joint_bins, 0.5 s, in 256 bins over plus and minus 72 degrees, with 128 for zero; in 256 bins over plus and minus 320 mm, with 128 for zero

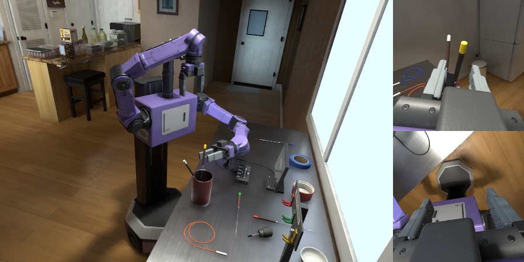R joints 162 23 68 78 35 -152 119, 344 -101 396, 0 0 -100, 0 -100 0, 94. L joints 76 14 108 74 141 47 74, 533 -177 179, -12 -99 3, -95 10 -30, 42. Torso joints 618. Base. Camera 1095 -826 735, -62 64 -46, 69 72 7

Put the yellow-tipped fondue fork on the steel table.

128 128 128 128 128 128 128 255 129 128 128 128 128 128 129 11 128 128 128 128
